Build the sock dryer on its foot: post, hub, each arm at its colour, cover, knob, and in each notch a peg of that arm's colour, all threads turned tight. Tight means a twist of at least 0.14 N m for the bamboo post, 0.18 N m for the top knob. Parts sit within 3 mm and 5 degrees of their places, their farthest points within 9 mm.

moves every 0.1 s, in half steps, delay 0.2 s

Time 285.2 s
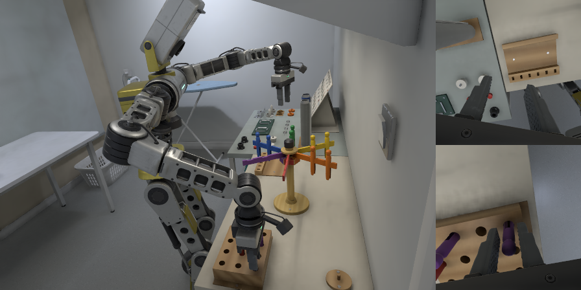C524 R506642381500600500469500405025e443554391 L561590543500600500432500427045e516544599

hold
R500500500
hold
hold
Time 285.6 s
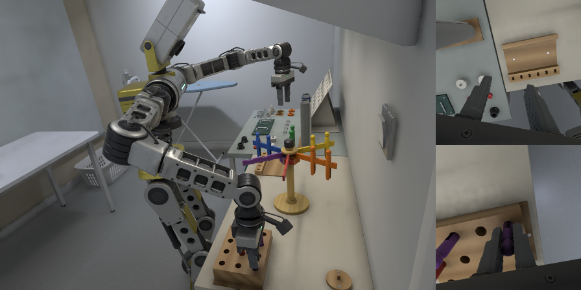C524 R506642381500600500469500405014e443554391 L561590543500600500432500427045e516544599

hold
R500486500
R500470500
R500446500
R501430502
R502430506
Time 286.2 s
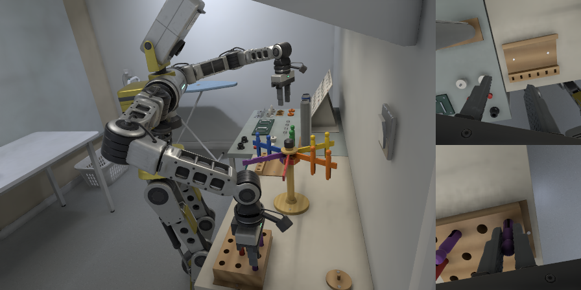C524 R506638381500600500469500405014e440552391 L561590543500600500432500427045e516544599

R504438515
R509438539500494500500
R517436567500488500500
R524434587500482500500
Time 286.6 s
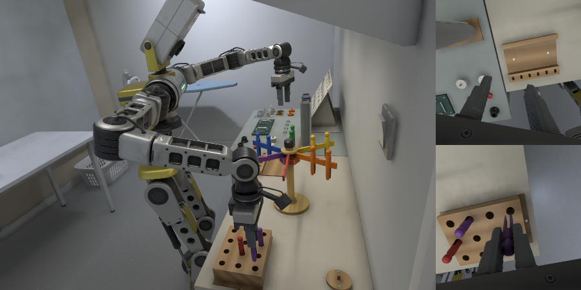C524 R507623384500600500470500405014e436550391 L561590543500600500432500427045e516544599

R527436597501476502500
R529440603501474502500
R529442606501474502500
R529444606500474500500
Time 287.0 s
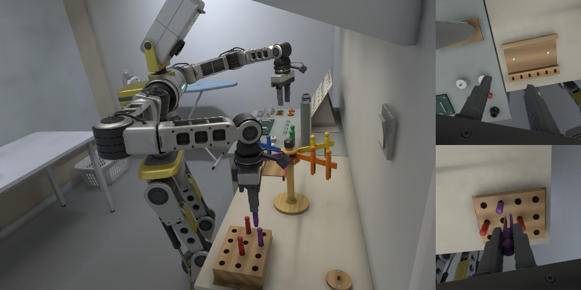C524 R512608403500600499485499401014e442551391 L561590543500600500432500427045e516544599

R529448606500474500500e576504507 Le499500498
R531450608501474502500
R531450608501474502500
R528456605501478502500
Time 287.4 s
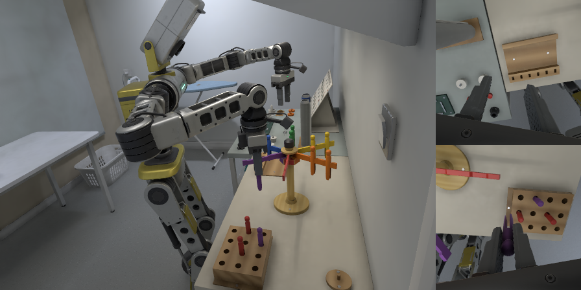C524 R518596426500600499504499400014e458553392 L561590543500600500432500427045e516544599

R526460596502482499500
R520472577502490499500
R514484554500496500500
R508500528
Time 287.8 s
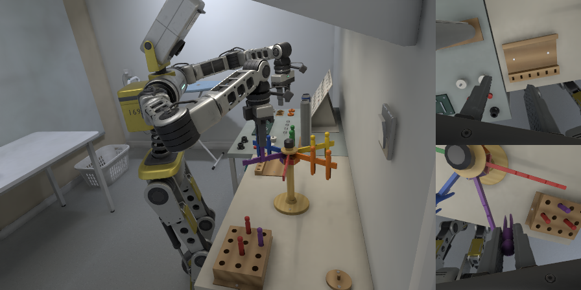C524 R524587448500600499520499402014e477551399 L561590543500600500432500427045e516544599

R502510509
R500510500
hold
hold
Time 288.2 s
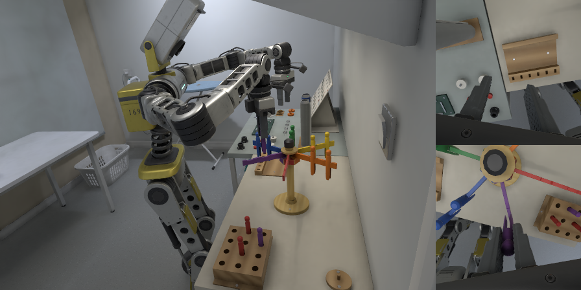C524 R525587453500600499520499402014e480552401 L561590543500600500432500427045e516544599

hold
R500508500
R502518499502498499500
R502526499
R499532498500500500500
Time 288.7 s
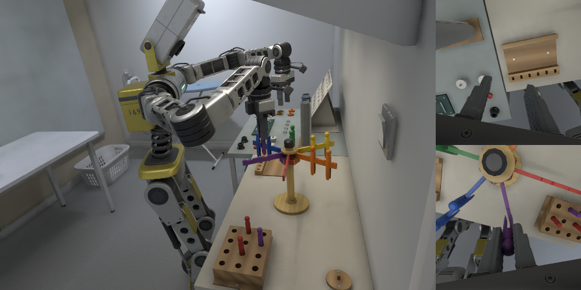C524 R525589453500600500521500402014e479552400 L561590543500600500432500427045e516544599

R499536498
R500544500
R500550500
R499550498
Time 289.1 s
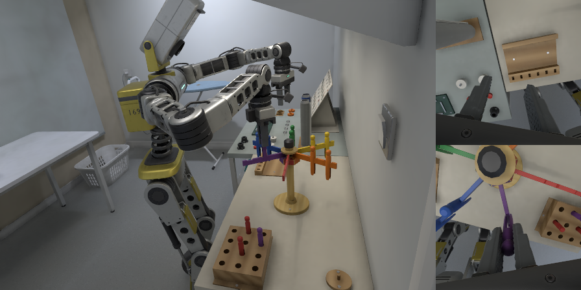C524 R525596453501600500521499402014e478555400 L561590543501600500432500427045e516544599

R499544498
R497536500
R498530501
R500526500
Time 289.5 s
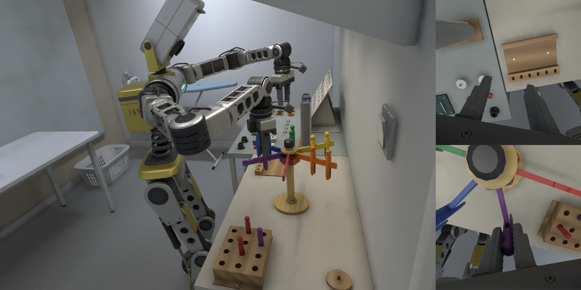C524 R525603453501600500521500402014e477557399 L561590543500600500432500427045e516544599

R500518500
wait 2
R500508500
R500500500501498502511
hold
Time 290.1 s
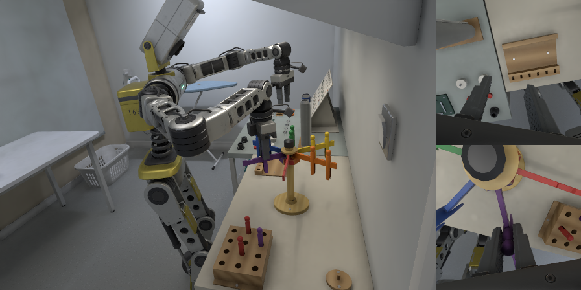C524 R525605453501600500521500402014e477558399 L561590543501600500432500427045e516544599

R500500500500500500500
hold
R500498500
hold
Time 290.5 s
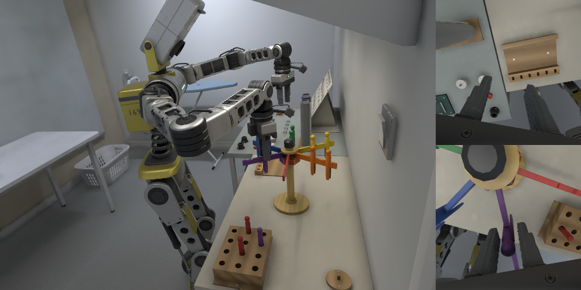C524 R525605453500600500521500402025e477558399 L561590543500600500432500427045e516544599

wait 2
R500486500
R500470500
R500452500
R499442498
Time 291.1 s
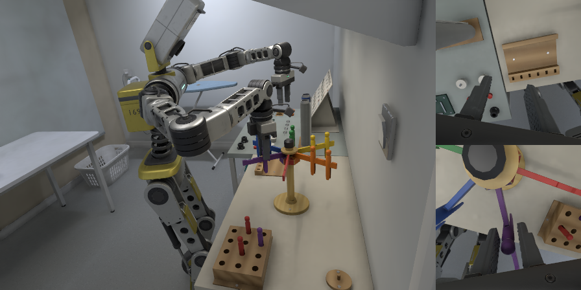C524 R525603453500600500521500402025e478557399 L561590543500600500432500427045e516544599

R497452484500502500500
R490472464500504500500
R482490432500512500500
R476504403500520500500
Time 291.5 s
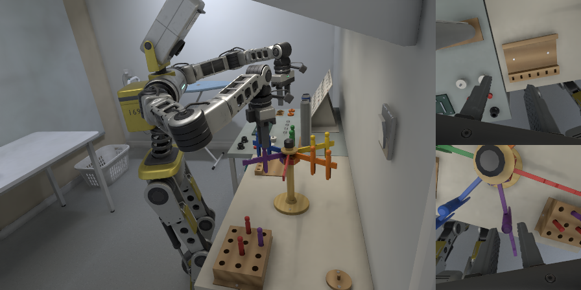C524 R525592450500600500520500402025e476554398 L561590543500600500432500427045e516544599

R473520387500526500500
R472534383498530501500
R472548385498532501500
R472562393500534500500
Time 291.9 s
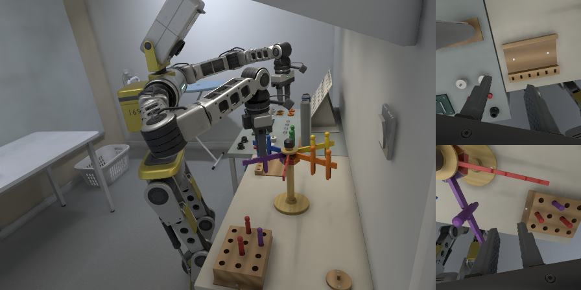C524 R520594429500600500505500400025e456553392 L561590543500600500432500427045e516544599

R475580406499534498500
R480594423499530498500
R486598446500524500500
R491594468498518501500
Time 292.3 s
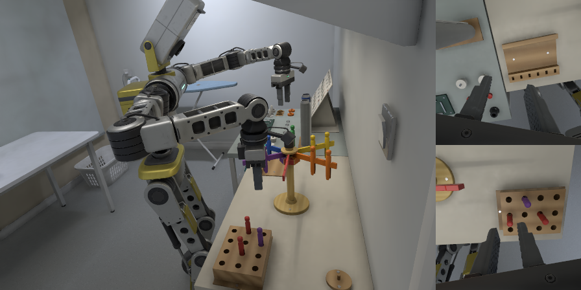C524 R514610407500600500480500402025e443552391 L561590543500600500432500427045e516544599

R497572487
R500544497
R500520500
hold
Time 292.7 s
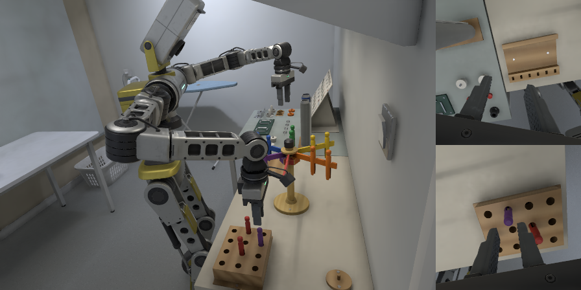C524 R512627401499600500469500405025e444553391 L561590543500600500432500427045e516544599

hold
hold
R500512500
R501528502502502499500
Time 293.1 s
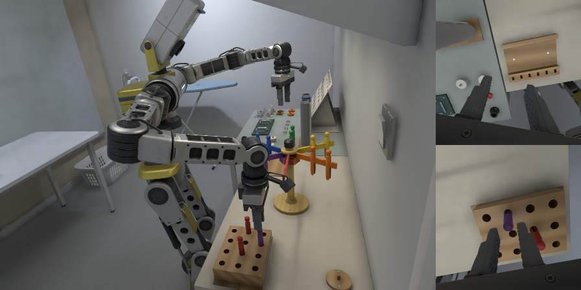C524 R512629401500600500470499405025e444553391 L561590543500600500432500427045e516544599

R500544503
R498552501500500500500
R499548498
R500536500
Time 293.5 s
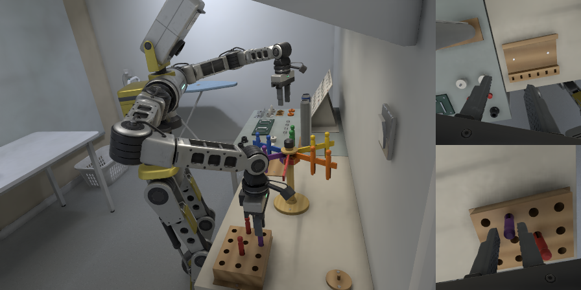C524 R512637401500600500469500405025e446555391 L561590543500600500432500427045e516544599

R500518500
hold
R500500500
R500500500500500500475
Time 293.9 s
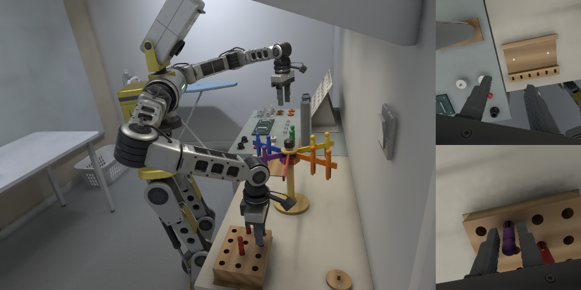C524 R512642401500600500469500405025e448556391 L561590543500600500432500427045e516544599

hold
hold
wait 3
R500486500
R500470500
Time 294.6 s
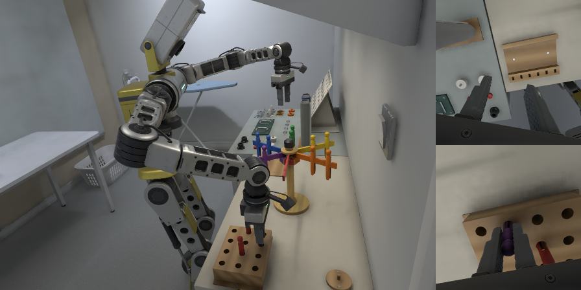C524 R512642401500600500469500405014e448556391 L561590543500600500432500427045e516544599

R500446500
R498426501
R501412510500498500500
R501406523500492500500
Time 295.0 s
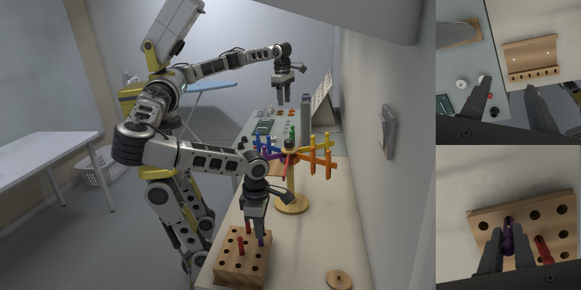C524 R512633401500600500469500405014e444553391 L561590543500600500432500427045e516544599

R500406547500482500500
R501408570500474500500
R502414587501468502500
R503422594501466502500
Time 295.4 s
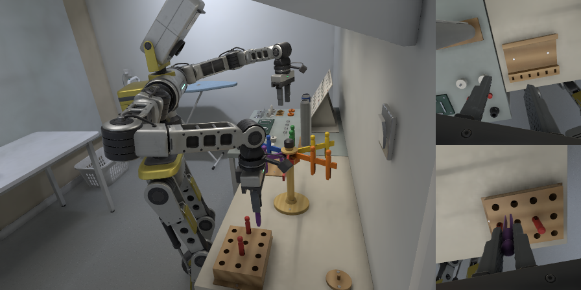C524 R512613409501600499478500402014e443552391 L561590543500600500432500427045e516544599

R503428600501466502500e559504502
R503432602501466502500e570498509 Le499496498
R501440601500470500500
R502448595500474500500
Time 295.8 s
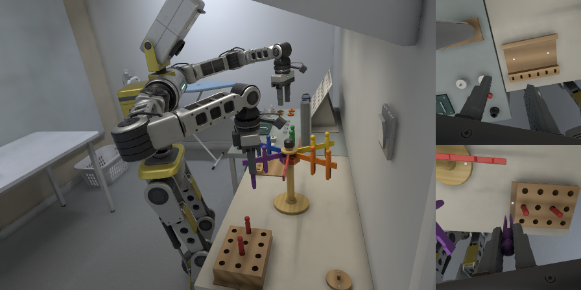C524 R513596429500600500503500400014e454552392 L561590543500600500432500427045e516544599

R502462577501482502500
R501478554501492502500
R500498531
R499510511
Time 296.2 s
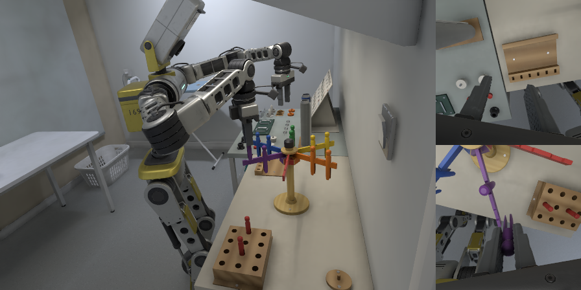C524 R513586448500600499520499402014e469551395 L561590543500600500432500427045e516544599

hold
R502504499
hold
hold
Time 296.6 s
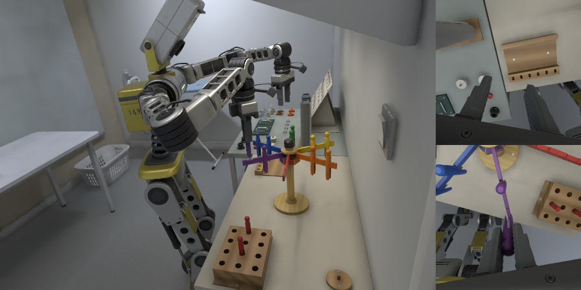C524 R513587450500600500520500402014e470552396 L561590543500600500432500427045e516544599

R500510500
R498518501
R500526500
R500530500
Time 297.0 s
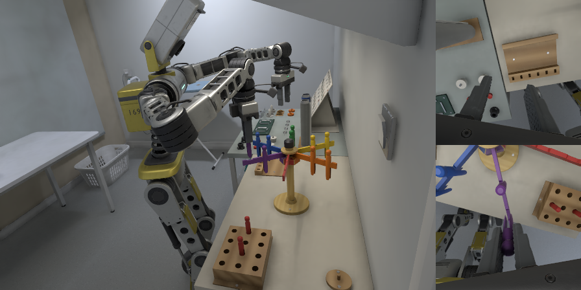C524 R513589450500600500520500402014e470552396 L561590543500600500432500427045e516544599

R500536500
R499542498
R499548498
R499550498
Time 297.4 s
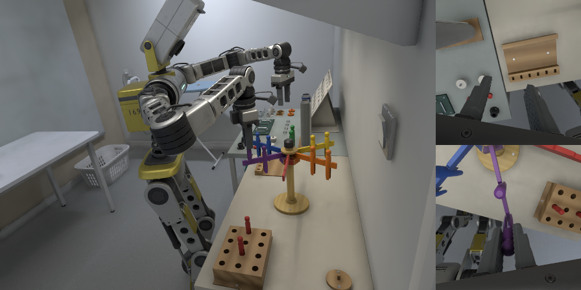C524 R513595450500600500520500402014e468554395 L561590543501600500432500427045e516544599

R499542498
R500534500
R500528500
R500524500
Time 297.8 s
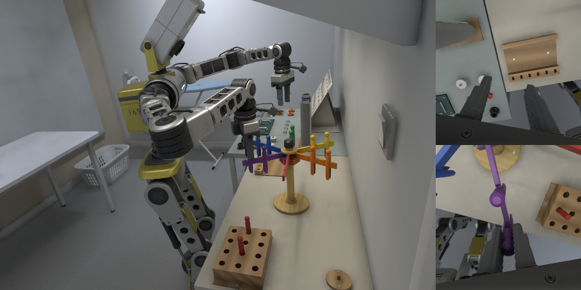C524 R513603450500600500520500402014e467556395 L561590543500600500432500427045e516544599

R500518500
hold
hold
R500506500
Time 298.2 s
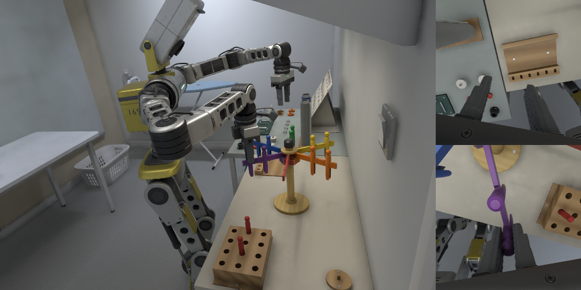C524 R513605450501600500520500402014e467556395 L561590543501600500432500427045e516544599

R500500500500500500511
R500500500
hold
hold
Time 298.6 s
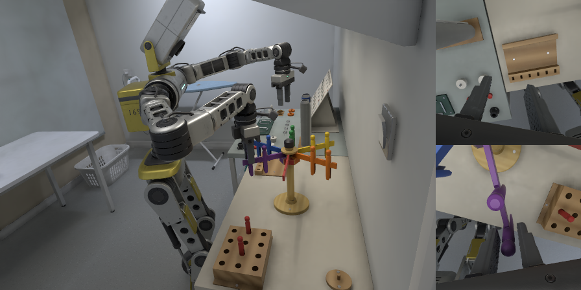C524 R513605450501600500520500402025e467557395 L561590543500600500432500427045e516544599

hold
hold
R502484499
R500468500
R500452500
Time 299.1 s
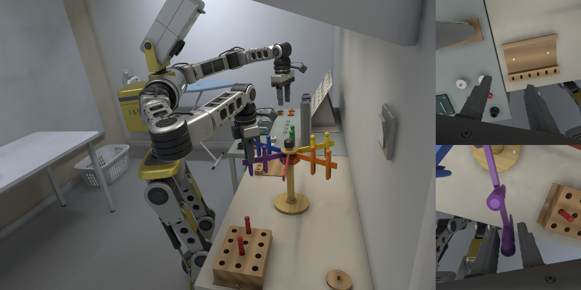C524 R513604450501600500520500402025e467556395 L561590543500600500432500427045e516544599

R499442496
R496452483
R492472462498504501500
R483496430500516500500
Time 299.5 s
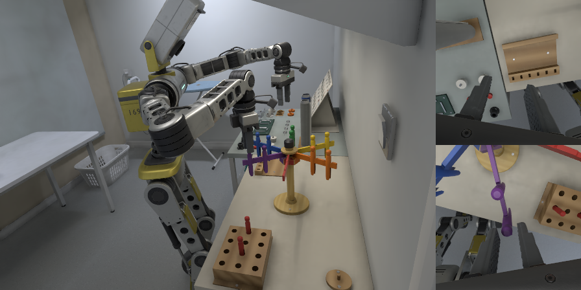C524 R513593449501600500520500402025e467554395 L561590543500600500432500427045e516544599

R478518406501528502500
R475546396500536500500
R476568400500538500500
R482590416500538500500
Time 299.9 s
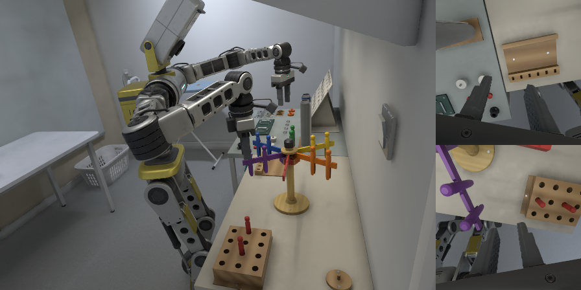C524 R509597431500600500501500400025e449552391 L561590543500600500432500427045e516544599

R486602433498538501500
R490604457497532500500
R493596477499524498500
R498572491
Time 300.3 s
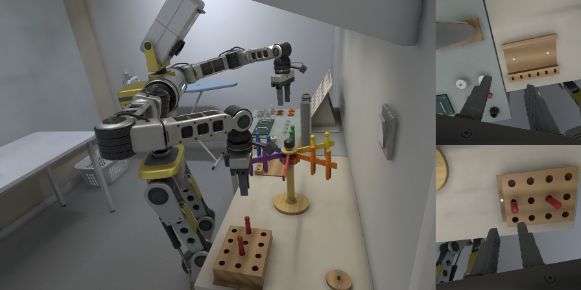C524 R505618416500600500475500403025e439551391 L561590543500600500432500427045e516544599

R500544497500504500500
R502520499
hold
hold
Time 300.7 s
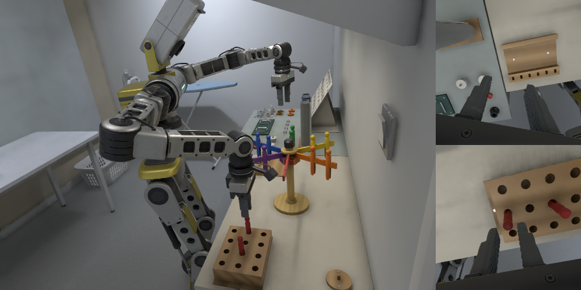C524 R505629414500600500469500405025e440552391 L561590543500600500432500427045e516544599

hold
R500512503
R500528503
R501544502
R500552500
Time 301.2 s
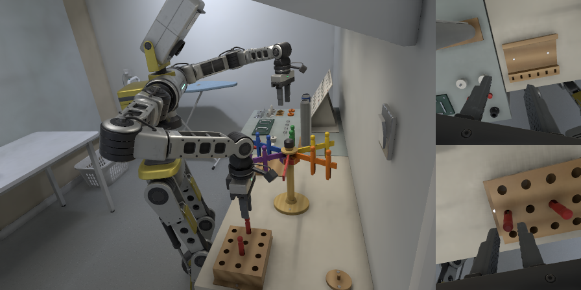C524 R505631415500600500469500405025e441552391 L561590543500600500432500427045e516544599

R500546500
R500534500
R500518500
hold
